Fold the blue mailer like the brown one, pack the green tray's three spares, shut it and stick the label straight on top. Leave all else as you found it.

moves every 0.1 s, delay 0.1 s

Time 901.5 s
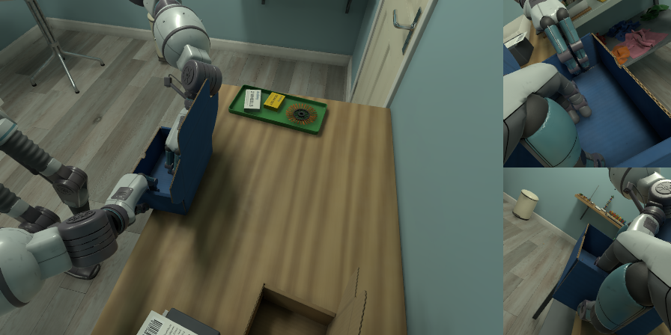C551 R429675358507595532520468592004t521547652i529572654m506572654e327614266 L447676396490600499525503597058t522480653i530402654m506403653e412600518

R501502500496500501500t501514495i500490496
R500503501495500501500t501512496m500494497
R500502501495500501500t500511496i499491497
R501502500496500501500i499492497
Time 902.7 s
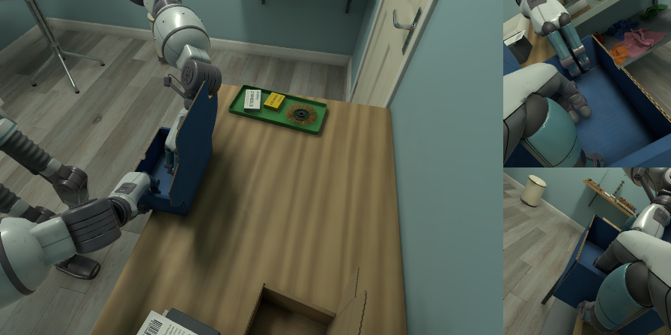C551 R429676359505597522521477595005t522547652i530572654m506572654e330612266 L447672397490599500524502597060t521482653i530402654m505401654e413596520

L499449496499496500500e503478508
L500460482494491500500e501489506
L501472467488485500500e499500503
L499489458483484500500e494516501
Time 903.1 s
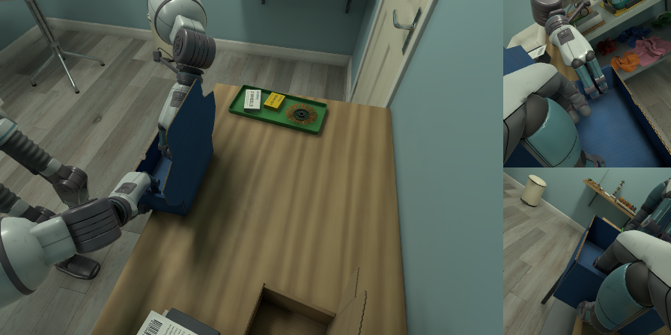C551 R429676359505597522521477595005t521547652i530572654m506572654e330612266 L447652392491599494514508599061t521483653i530401654m505401654e413590523

L497502455478486500500e489530499
L494518458474491500500e482546497
L493527465472496500500e478554495
L495530477479499499500e476553494
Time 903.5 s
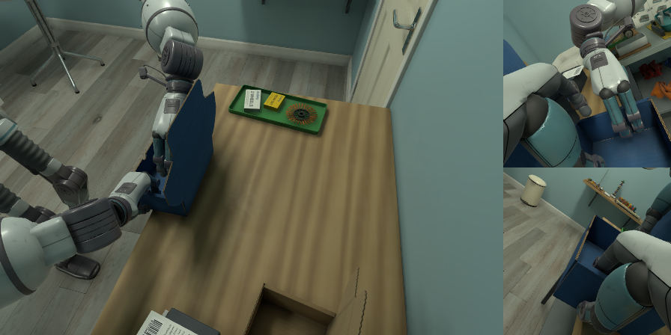C551 R429676359505597522521477595005t521547652i530572654m506572654e330612266 L445654372493592462498538592061t521483653i530401654m505401654e408606521

L498528488488499499500
L499522494494499499500
L500518498
Rt500508498 L500514500
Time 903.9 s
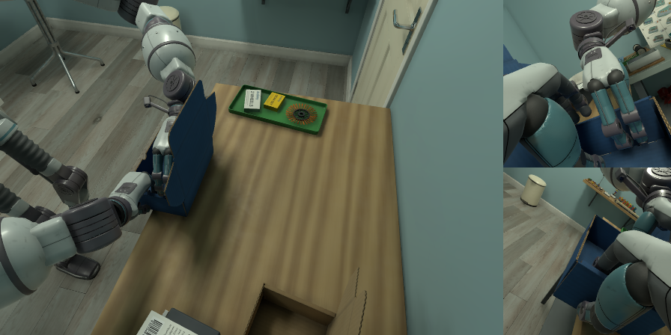C551 R429676359505597522521477595005t521547652i530572654m506572654e330612266 L445663367495585447497553585062t521483653i530401654m505401654e401619519

L500515503
L500517503
L501517502
Lm500509500
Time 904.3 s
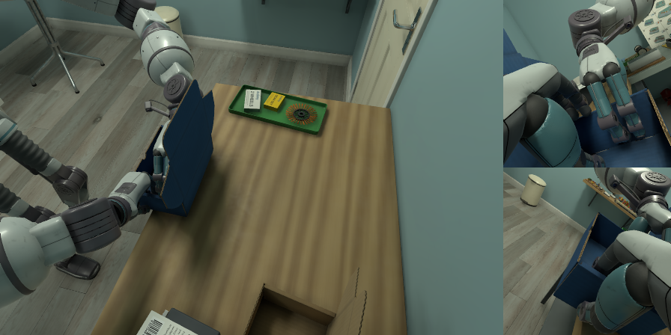C551 R429676358506597522521478595005t521546652i530571654m506572654e330612266 L444665368496583444498556583066t521483653i530400654m506393654e398622519

L501514500m500512500
Lm500514500
Li500503500m500515500
Lm500517500
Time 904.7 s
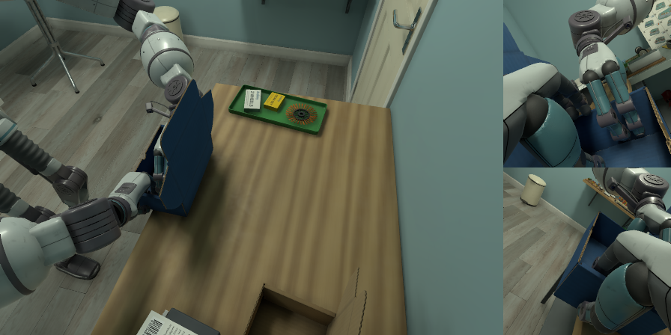C551 R429676358505597522521478595005t521546652i530572654m506572654e330612266 L445665368496582443498557582067t521483653i530399654m506393654e398623519

Li499504500m499518499
Lm499519499
Lm499520499
Rt501510497i500492497m500495497 L501512499m500520498
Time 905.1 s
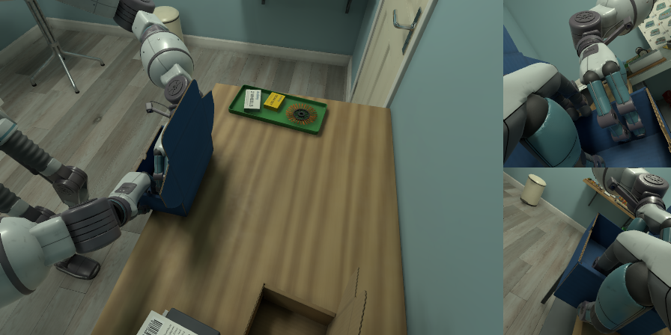C551 R429676359505597522521478595005t521547652i530572654m506572654e330612266 L445665368496582443498557582065t521483653i530401654m506395655e398623519

Rt501511497i500491497m500494497 L500499497m500520498
Rt501511496i500491496 L500484496506500503500i500500501m500520498
Ri500490496 L502472506513501502500i500499500e525458505
L506464521520501501500i501498500m500492501e529441510
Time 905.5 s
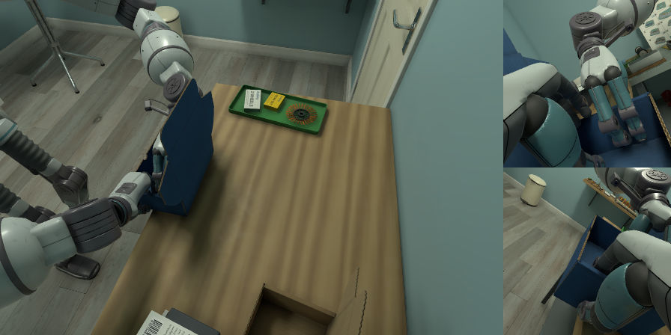C551 R429677358505597522521478595004t521548652i530572654m505572654e330612266 L444661367495585447497553585054t521483653i529402655m506415653e403615520

R504502499 L508469535525500501500m500486501e525437513
R509502498 L509476541525500501500m500487501e517446513
R517502497 L510485548519501499500e505461519
R522501496 L509492553512502498500e493474527
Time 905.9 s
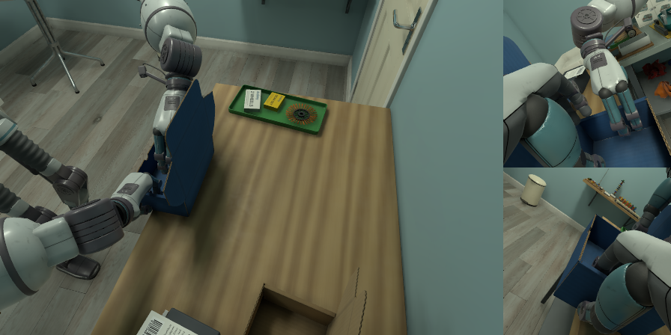C551 R431676358505597522521477595004t521547651i530572654m505572654e332612268 L448649383495597477497523597061t521483653i530401655m506402654e410593527

R526501495 L509497556508502497500e486482532
R527501495e519500510 L508497556507502497500e483485531
R522501496 L508498556507502497500e481486530
R516501496 L509497555507502497500e481485529
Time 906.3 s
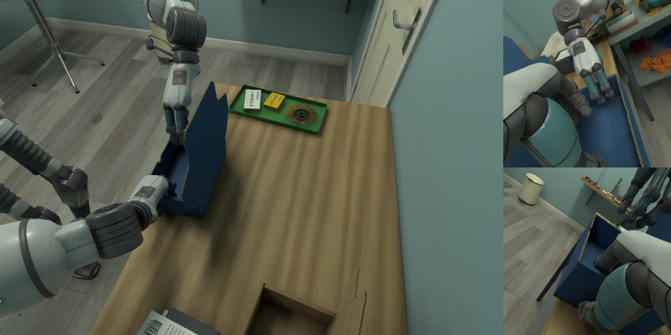C551 R442676356505597522521477595004t521547651i530572654m505572654e340612272 L452647408500599489500511599062t521483653i530401655m506401654e403586541

R508501498 L508498555507502497500e481486528
R503501499 L507498553507502497500e481487526
L505498535
R500501500 L502500513502501499500
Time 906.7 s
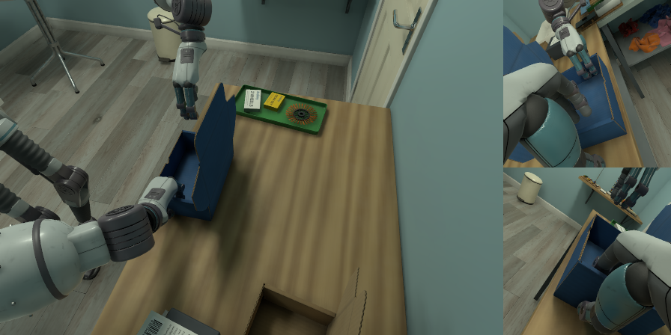C551 R445677355505597522521478595004t521547651i530572654m505572654e341613272 L455646430505600498503502600062t521483653i530401655m506401654e395580551

hold
hold
hold
hold
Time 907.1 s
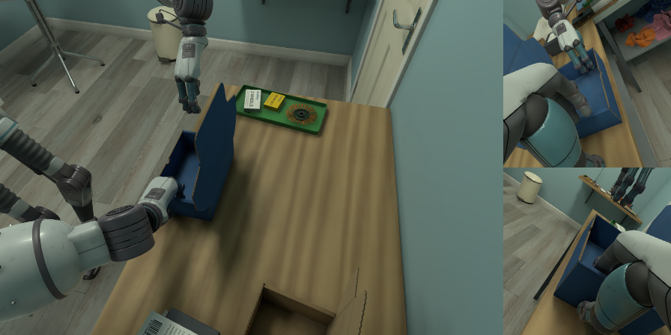C551 R445677355505597522521478595004t521547651i530572654m505572654e341613272 L456646431505600499504501600062t521483653i530401655m506401654e395580551

B503500500
B515500500
B529500501
Rt501510497m501493496 L505503499 B536500501
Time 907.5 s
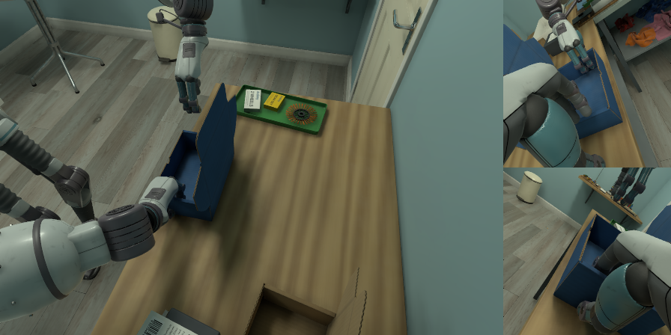C551 R448676354506597522521478595004t521547651i530572654m505572654e347613271 L458645431506600499504501600062t521483653i530401655m506401654e400580550

B531500500
B517500500
hold
hold
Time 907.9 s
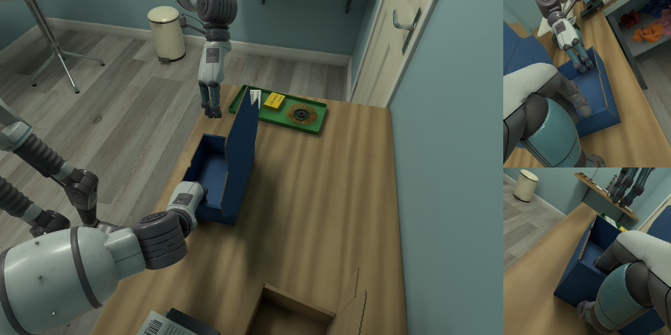C551 R461677352504597522521477595004t521547651i530572654m506572653e356613269 L472647428504600499504501600062t521483653i530401655m506401654e409580548

hold
hold
hold
hold
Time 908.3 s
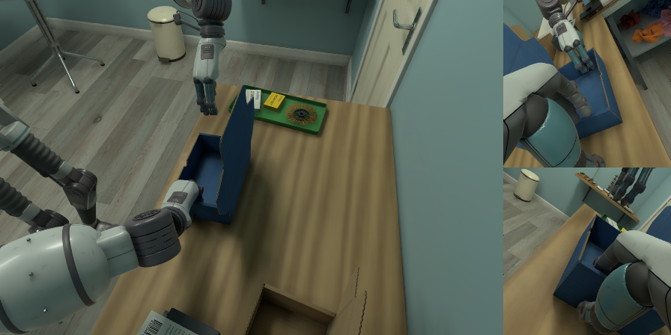C551 R459677352505597522521478595004t521547652i530572654m506572653e355613269 L469646429505600499504501600062t521483653i530401655m506401654e408580548

hold
hold
hold
hold
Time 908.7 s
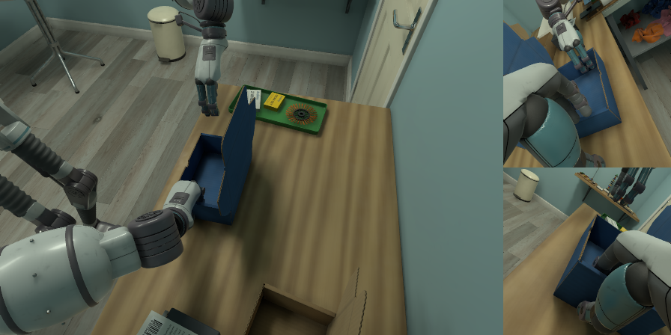C551 R459677352505597522521478595004t521547652i530572654m506572653e355613269 L469646429505600499504501600062t521483653i530401655m506401654e408580548

R501500500t500505498i500495498m500496498 L521505516500494501500t500503500i500498500m500497500
R500499500t500501500i500499500m500499500 L541509532500488501500t500506500i500494500m500494500
Rt500499500i500501500m500501500 L553511537500486502500t500509500i500491500m500491500
L555511531500487502500t500510500i500489500m500490500e507502493
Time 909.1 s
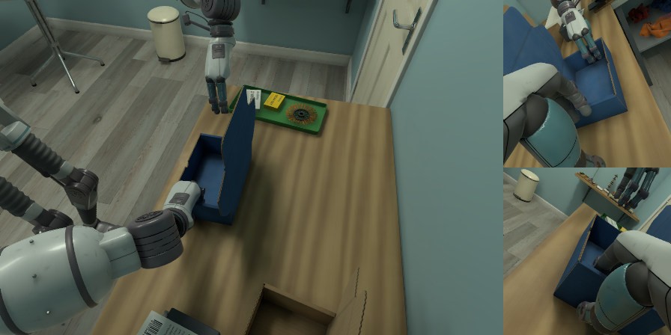C551 R459676352505597522521478595006t521546652i530573654m506573654e355613269 L480648437504600499493501600070t521487653i530397655m506397654e408581549

Rt500499500i500501500m500501500 L559511522500488501500t500511500i500489500m500489500e514503485
R500497499i500501500m500501500 L562510515500490500500t500511500i500490500m500489500e519505477
R500484498t500496500i500505500m500505500 L563509510500491500500t500511500i500490500m500489500e523507470
R499470498t500489501i500510500m500509500 L563509508501491500500t500511500i499490500m500489500e526507466
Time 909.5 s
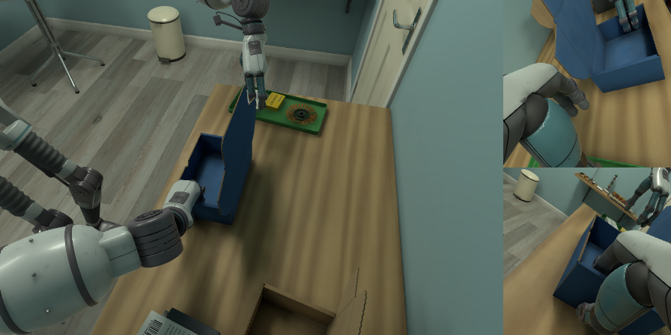C551 R459675352505597522521478595010t521544652i530575654m506575654e355611269 L505652446501600499477501597098t521501653i530383655m505383654e415583540

R497462498t500485501i500512500m500511500 L562510507501491500500t500510499m500489500e527508462
R496461496t500485501i500512501m500512501 L561512508501491499500t501507499i500494499e526508458
R493459492502504499500t500487501i500511501m500512501 L556517510501492499500i500496499e524508457
R488459487505508498500t500488500i500511500m500511500 L546524511501494499500e520510459
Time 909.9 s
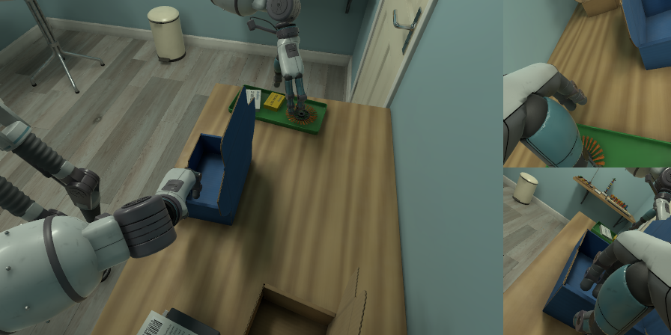C551 R458659351506597522521477595040t521528653i530589655m506588654e353604264 L531656450500600499464501593119t522513652i530372654m505371654e427587522

R479464479508513497500m500508500 L526519507501496499500t500501500e511508474
R475464473510517496500 L510504502
R470466471511519495500
R469468472512519495500
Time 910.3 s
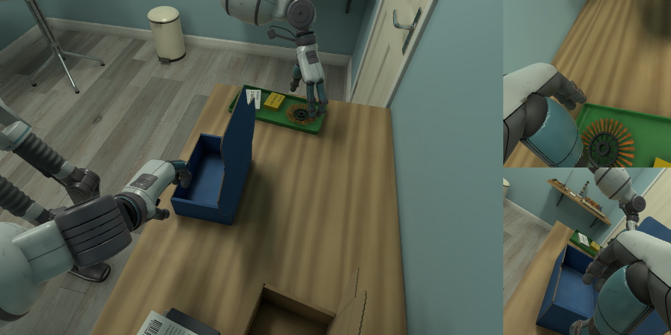C551 R450643342516594530539466586058t521519653i530598654m506598655e331597252 L541662452500600499460501592119t522514652i530371654m505370654e430589515

R472468472512519495500
R476471473511518495500 L501501500
R485482483507511497500
R494494494
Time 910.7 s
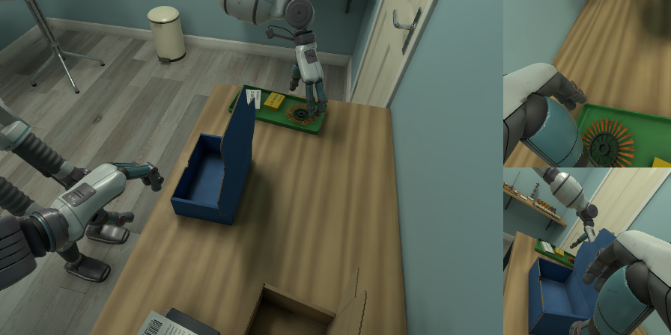C551 R439629331532587537556451567059t521519653i530598654m506598655e308586245 L540662452500600499460501592119t522514652i530371654m505370654e430589515

hold
hold
hold
hold
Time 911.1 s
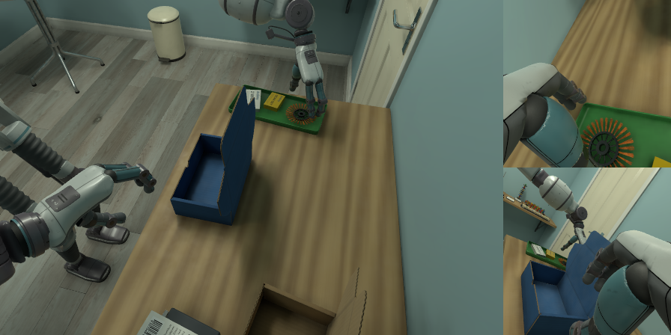C551 R439629331532587538556450566059t521518653i530598654m506598655e307586245 L541663452500600500460500592119t522514652i530371654m505370654e430589515

R498500500 L500498500
R498500500
L501499500
R500500500
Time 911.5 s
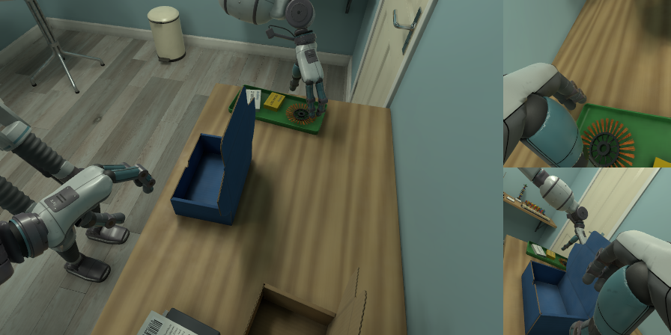C551 R439629331532587538556450566059t521518653i530598654m506598655e307585245 L541662452500600500460501592119t522514652i530371654m505370654e430589515

hold
hold
L499512501500498500500
L498524501499497500500
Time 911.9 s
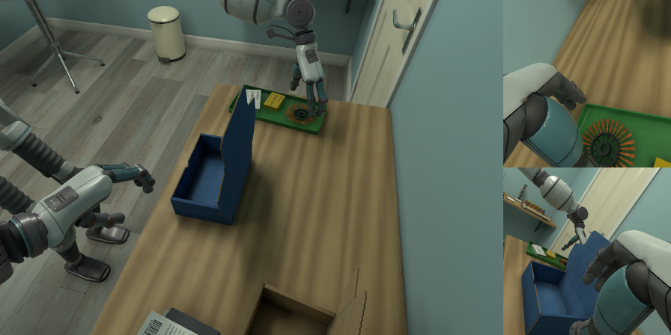C551 R438628331533587538556450566059t521518653i530598654m506598655e307585245 L541663452500600500459501591119t522514652i530371654m505370654e430589515

R500500500 L498529501
L500524500
L500519500
L499515499
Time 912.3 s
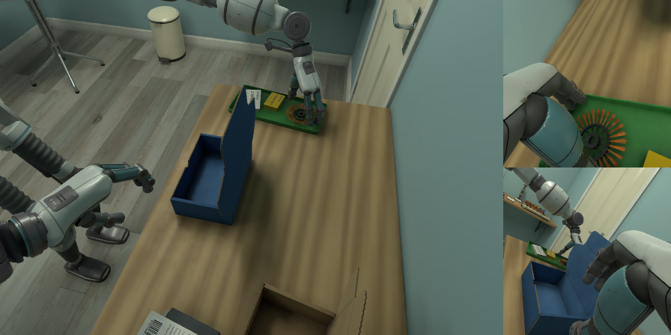C551 R439628331532587538556450566059t521518653i530598654m506598655e307585245 L540674453500600499458501591119t522514652i530371654m505370654e429595512

L500508500
hold
L500501501
hold
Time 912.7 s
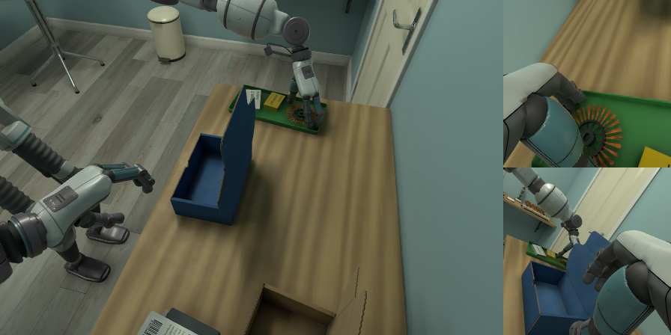C551 R438628331532587538556450566059t521518653i530598654m506598655e307585245 L540676453500600498458502591119t522514652i530371654m505370654e429596512

hold
Lm501500500
L500502500
hold
L500502500
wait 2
Lt500492502i500504501m500504501
Lt500491502i500505501m500506501
